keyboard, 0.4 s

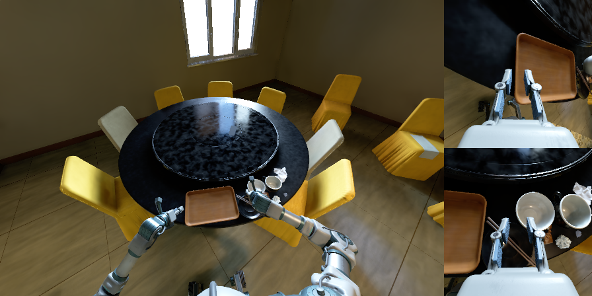R 173 782 468, -1 71 70, 96 -19 20, 34. L -240 806 364, 24 70 67, 89 -43 13, 24. Base. Head -10 43. Camera 893, 0 68 73, 100 0 0

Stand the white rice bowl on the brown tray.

R> a2 f21 w17 L> d6 f21 w14
